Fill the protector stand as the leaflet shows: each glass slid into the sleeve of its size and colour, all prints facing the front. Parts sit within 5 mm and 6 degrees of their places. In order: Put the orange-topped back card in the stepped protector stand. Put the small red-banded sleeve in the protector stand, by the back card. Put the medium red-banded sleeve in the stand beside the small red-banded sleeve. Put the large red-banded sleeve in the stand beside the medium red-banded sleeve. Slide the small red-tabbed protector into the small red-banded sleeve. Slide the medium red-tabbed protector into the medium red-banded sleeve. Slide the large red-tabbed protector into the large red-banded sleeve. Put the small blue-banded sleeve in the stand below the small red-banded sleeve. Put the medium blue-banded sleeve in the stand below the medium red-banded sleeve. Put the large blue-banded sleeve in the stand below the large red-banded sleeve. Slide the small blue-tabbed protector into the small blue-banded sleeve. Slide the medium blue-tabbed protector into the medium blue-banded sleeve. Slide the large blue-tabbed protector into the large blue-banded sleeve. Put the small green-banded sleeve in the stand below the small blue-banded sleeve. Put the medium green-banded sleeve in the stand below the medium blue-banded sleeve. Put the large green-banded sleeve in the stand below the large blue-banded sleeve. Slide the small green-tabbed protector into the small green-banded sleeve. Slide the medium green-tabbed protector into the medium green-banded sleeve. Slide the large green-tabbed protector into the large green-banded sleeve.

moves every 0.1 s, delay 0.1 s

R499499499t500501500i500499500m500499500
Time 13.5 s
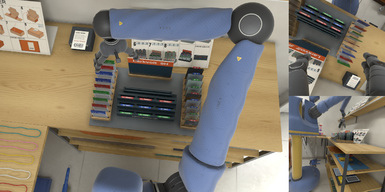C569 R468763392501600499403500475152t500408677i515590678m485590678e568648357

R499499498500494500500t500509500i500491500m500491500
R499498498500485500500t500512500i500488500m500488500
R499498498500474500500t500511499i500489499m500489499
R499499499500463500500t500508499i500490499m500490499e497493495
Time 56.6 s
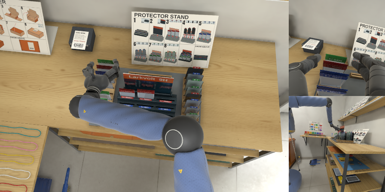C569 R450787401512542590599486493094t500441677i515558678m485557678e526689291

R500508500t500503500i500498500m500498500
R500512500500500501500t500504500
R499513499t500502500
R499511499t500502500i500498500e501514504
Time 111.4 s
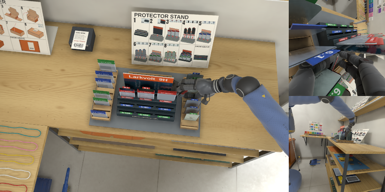C569 R542803371425566510439426530010t500483676i515515678m485514678e650730258

Rt500504500i500499500m500495500
Rt500504500i500501500m500495500
Rt500501499i500498499m500499499
Rt500502498i500494498m500498498
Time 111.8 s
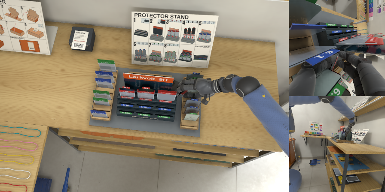C569 R542803371425566510439426530003t500486677i515515678m485509678e650730258

Rt500505498i500491497m500497498
Rt500506498
Ri500494498
Rm500498499
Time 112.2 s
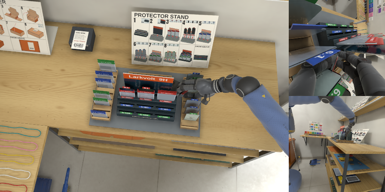C569 R542803371425566510439426530000t500488676i515512678m485506676e650730258

Rt500505498i500493498
hold
Rm500499500
R499497499499500499500
R499495498
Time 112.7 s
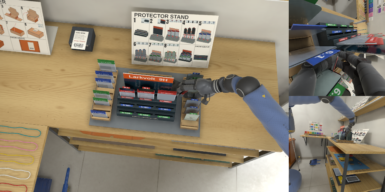C569 R542803371425566510439427530000t500488676i515512678m485505676e649730259

R499493497499500498500
R500492497498500498500
R499490498498500498500t500506498m500497499
R498489499498500498500
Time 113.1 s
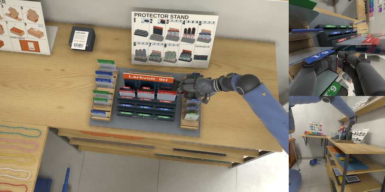C569 R543800371427568508438429532000t500488676i515509677m485507677e649728259

R496487500497499498500
R495485500496499497500i500497499m500495498
R495481500496500496500
R496478499495500496500
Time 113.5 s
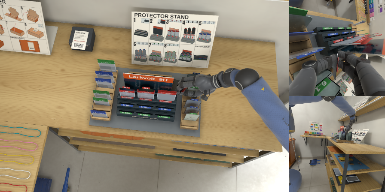C569 R542795371430571504435433536000t500488676i515510678m485507677e645723263

R496474498494500496500
R497471499494500496500
R498470500495500495500e479474513
R498473501495500495500e478474513
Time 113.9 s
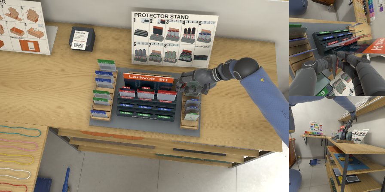C569 R541784371434575499431440541000t500489676i515510678m485507677e639714267

R499477502495500496500m500494497
R499483501496499497500
R499490500
hold
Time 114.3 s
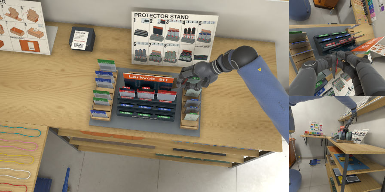C569 R541777372437577494429445544000t500489676i515510678m485506676e633707270

hold
hold
R499493499500501500500
R499487500
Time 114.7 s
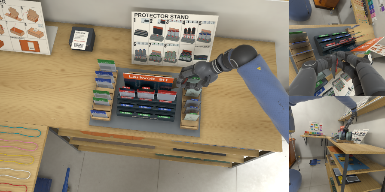C569 R541776372437577494429445544000t500489676i515510678m485506676e633707270

R500479500499503499500
R500472499498505499500
R501465497497507499500
R502460496496509499500
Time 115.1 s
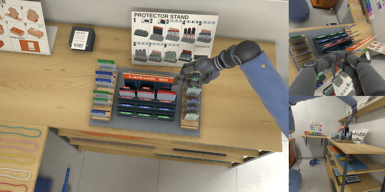C569 R542765372437578497432447551000t500489676i515510678m485506676e633703269

R503460493494512499500e503485493
R504463491493514499500e506481489
R506467488493515498500e509481486
R507470486493516498500e511489487
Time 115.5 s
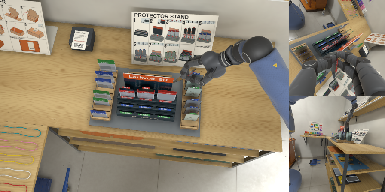C569 R544750369439579502443454568000t500489676i515510678m485506676e637695263

R509476483493516499500e514495486
R509481481492515499500e515494484
R509484479493515498500t500505498m500493497e515490482
R507487477493515498500e516494482
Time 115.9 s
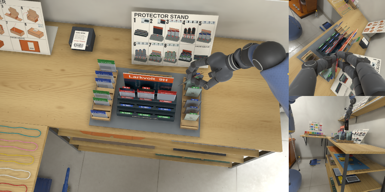C569 R549742362442581508460463584000t500488676i515510678m485506676e644691255

R506492476493515499500e517502483
R505496475492516499500
R504499473492516498500
R500501471493515498500
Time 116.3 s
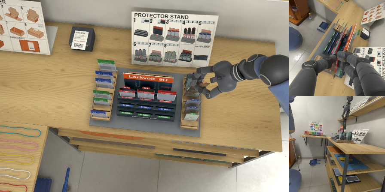C569 R551740352446583513481474595000t500488676i515510678m485506676e651692248

R498507468493515498500
R496513467493514499500e515510486
R496522470494512499500e516514486
R496528474495508499500e514516489
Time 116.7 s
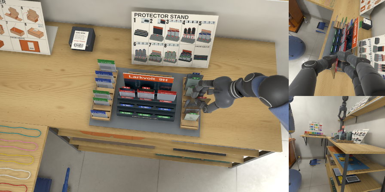C569 R551747339451586516501483598000t500488676i515510678m485506676e658697241

R497534481497504500500e511518492
R498537488499502500500e510520494
R499539494e507519497
R498538497e506521499
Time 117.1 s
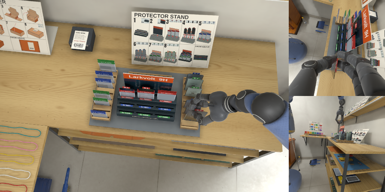C569 R550763334453587516506485599000t500488676i515510678m485506676e662704239

R499533499e505522500
R500528500
R500520500
R499513500500500500500
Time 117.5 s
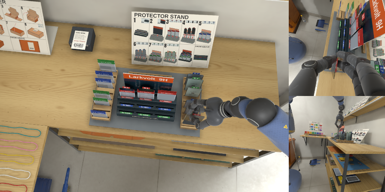C569 R550776334452587515505485599000t500488676i515510678m485506676e663710239

hold
R499500499
hold
hold
R499501499
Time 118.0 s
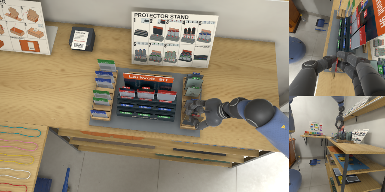C569 R550777334452587515505485599000t500488676i515510678m485506676e663711239

R499503500499499499500
R500505500
R500507500
R500507499t500504499i500498500
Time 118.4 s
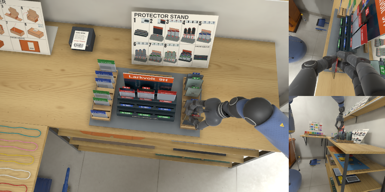C569 R551780335453587514504486599000t500488676i515510678m485506676e663712240

R499504499
R499501499
Rt500505498i500495498
hold
